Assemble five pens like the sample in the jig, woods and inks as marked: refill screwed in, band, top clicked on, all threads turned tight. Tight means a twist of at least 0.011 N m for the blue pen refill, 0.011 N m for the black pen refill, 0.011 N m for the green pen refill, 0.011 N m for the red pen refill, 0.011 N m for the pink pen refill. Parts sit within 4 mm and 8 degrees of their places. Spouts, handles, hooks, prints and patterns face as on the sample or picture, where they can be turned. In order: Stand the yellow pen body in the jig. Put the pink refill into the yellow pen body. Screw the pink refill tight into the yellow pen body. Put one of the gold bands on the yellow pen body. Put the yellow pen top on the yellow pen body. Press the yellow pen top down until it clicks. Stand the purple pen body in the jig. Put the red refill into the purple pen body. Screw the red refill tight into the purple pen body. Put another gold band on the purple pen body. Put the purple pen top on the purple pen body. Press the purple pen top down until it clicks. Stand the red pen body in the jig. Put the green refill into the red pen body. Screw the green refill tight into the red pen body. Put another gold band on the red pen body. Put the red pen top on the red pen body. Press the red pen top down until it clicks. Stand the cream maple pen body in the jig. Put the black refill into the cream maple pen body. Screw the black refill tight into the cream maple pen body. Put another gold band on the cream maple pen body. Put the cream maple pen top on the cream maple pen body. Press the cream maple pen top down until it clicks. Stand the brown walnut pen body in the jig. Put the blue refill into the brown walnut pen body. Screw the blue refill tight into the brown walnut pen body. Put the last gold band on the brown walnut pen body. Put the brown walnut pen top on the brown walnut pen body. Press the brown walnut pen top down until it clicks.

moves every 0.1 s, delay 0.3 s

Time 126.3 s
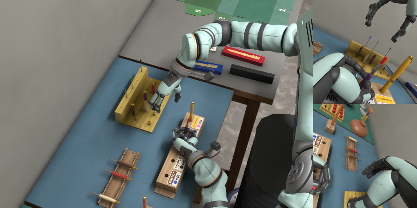C552 R508750443500600500417500444055t513507604i517574605m504575605e557742514 L525774437519522596598499481000t515470590i516453592m505463554e553769318

R509510538500492500500t500500499i500498500m500499500e523514520
R509509538501493500500t501504499i500496499m500498499e523510519
R510510537501493500500t500502500i500497500m500496500e522509517
R510510537500492500500t500502500i500496500m500497500e522509516
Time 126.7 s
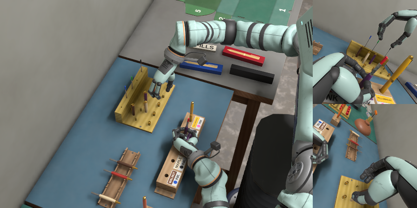C552 R507754459500600500426499433026t513521605i517559605m504560605e565749522 L525774437519522596598499481000t515470590i516453592m505463554e553769318

R508510537500492500500t500502500i500497500m500498500e520508514
R507512533501493500500t500501500i500499500m500497500e518508510
R506514527501495500500t500502500i500498500m500499500e515508506
R503516517501497499500t500500501i501500500m500498500e510510501
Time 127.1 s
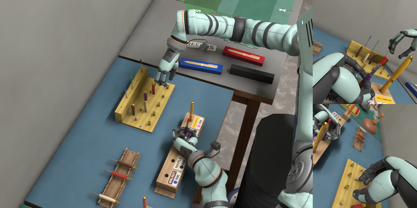C552 R511759475499600499434499425020t513524604i517555605m504557605e575753530 L525774437519522596598499481000t515470590i516453592m505463554e553768318

R500518508t500502500i500498500
R499517502500500500500t500499500i500501500
R499516500
R500513499
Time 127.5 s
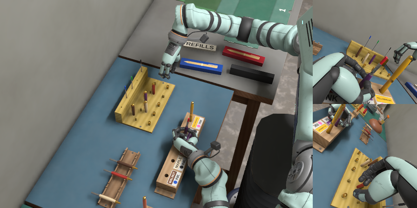C552 R513766488500600500440500420017t513525604i517553605m504555605e582757533 L525774437519522596598499481000t515470590i516453592m505463554e553769318

R501511500
hold
R501501499
R501499499
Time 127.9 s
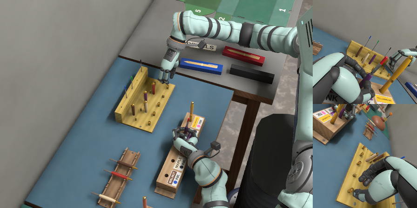C552 R512774488500600500441500420017t513524604i517554605m504554605e584762532 L525774437519522596598499481000t515470590i516453592m505463554e553769318

hold
hold
hold
hold
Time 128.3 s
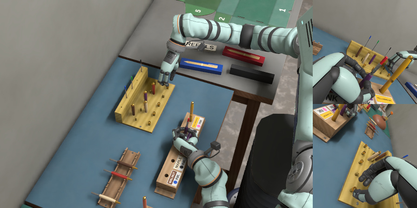C552 R512775488500600500440500420018t513524604i518554605m504554605e585763531 L525774437519522596598499481000t515470590i516453592m505463554e553769318

R501498499
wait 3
R501505500
R502511500
R502513500
R501511500 Lt501497499
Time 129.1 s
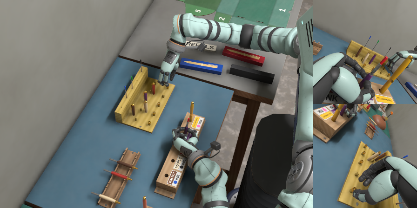C552 R512776488500600500440500420018t513524604i518554605m504554605e585763531 L525774437519522596598499481000t515470590i516453592m505463554e553769318

R501506499
hold
R501499500
hold
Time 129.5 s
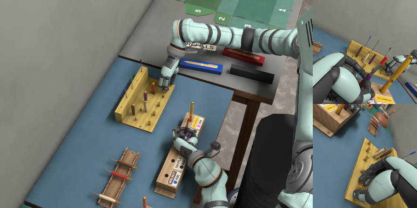C552 R512781488500600500440500420018t513524604i518554605m504554605e587766530 L525774437519522596598499481000t515470590i516453592m505463554e553769318

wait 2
Rt500502500i500497500m500498500
Rt500504500i500495500m500495500
Rt500504500i500495500
Rt500504500i500495500m500495500
Rt500504500i500495500m500495500
Rt500504500i500495500m500495500
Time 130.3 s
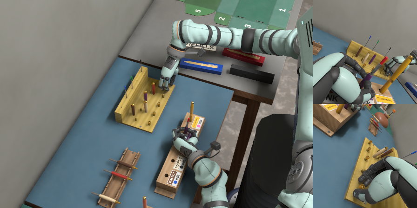C552 R512782488500600500440500420014t513526604i517552605m504552605e587767530 L525774437519522596598499481000t515470590i516453592m505463554e553769318

Rt500504500i500494500m500499500
Rm500501499
Rt500503499i500497499m500498499
Rm500496499
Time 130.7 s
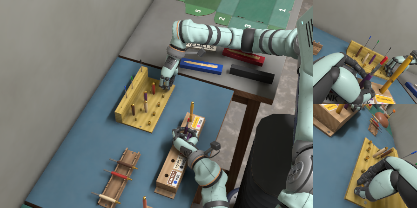C552 R512782488500600500440500420004t513530604i518546606m504547606e587767530 L525774437519522596598499481000t515470590i516453592m505463554e553769318

Rt500505499i500498499m500494499
Rt500505499
Ri500501500
Rt500505498
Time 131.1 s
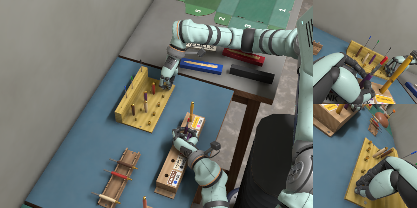C552 R512782488500600500440500420001t513531604i518542605m503548606e587767530 L525774437519522596598499481000t515470590i516453592m505463554e553769318

hold
R501498500t500505498
R501493500t500506498i500501500
R501487501t500505499
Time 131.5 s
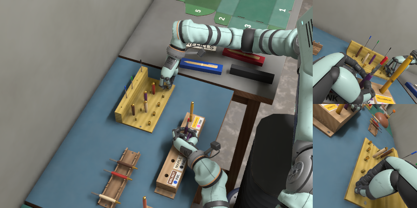C552 R512782488500600500441500420000t513532605i518541605m503547606e587767530 L525774437519522596598499481000t515470590i516453592m505463554e553769318

R501479500i500502500e493490502
R501472498t499505499e490486503
R502465490500501501500e487482504
R503463479499503501500e484482502
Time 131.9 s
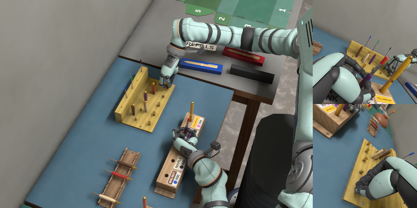C552 R512779488500600500441500420000t513532604i517540605m503546606e586765531 L525774437519522596598499481000t515470590i516453592m505463554e553769318

R504469466499505502500e482487495
R505477455499507503500m501495498e481493489
R505481450498508503500t500507498e479495485
R505482450497507503500e477494482
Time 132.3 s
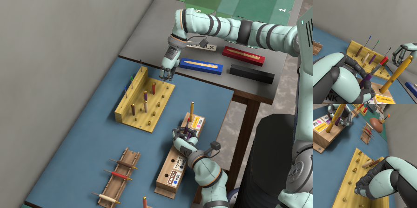C552 R512765483499600500439499421000t513531605i517540605m503546606e581758532 L525774437519522596598499481000t515470590i516453592m505463554e553769318

R505482451498507503500e475491480
R506482452498508503500e474489477
R509484453498507503500e476489476
R513487457498506502500e479490478
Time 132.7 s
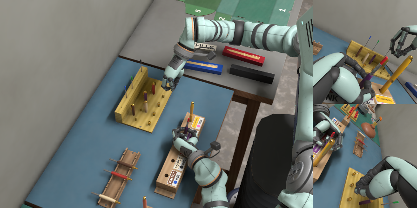C552 R514757462495600498430495428000t513531605i517540605m504546606e572754526 L525774437519522596598499481000t515471590i516453592m505463554e553769318

R521494469498504501500
R527500480
R524504489
R518506494
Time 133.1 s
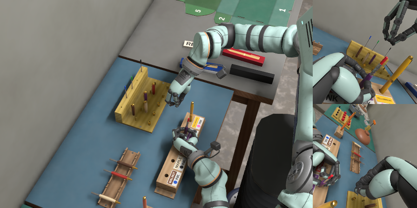C552 R518750441490599497423491437000t513531605i517540605m504546606e561748516 L525774437519522596598499481000t515471590i516453592m505463554e553769318

R510504497500500500500
Rt499505498
hold
hold
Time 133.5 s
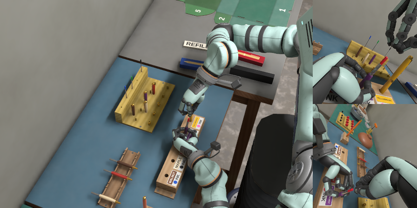C552 R527752435490599496422490438000t513532605i517540605m504546606e560748515 L525774437519522596598499481000t515471590i516453592m505463554e553769318

R501502500
R501505500
R500506500
R500506500e504510497
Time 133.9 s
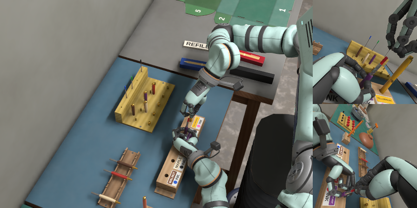C552 R528753435490599496422490438000t513531605i517540605m504546606e560748515 L525774437519522596598499481000t515471590i516453592m505463554e553769318

R501503500e503508497
hold
hold
R501500501
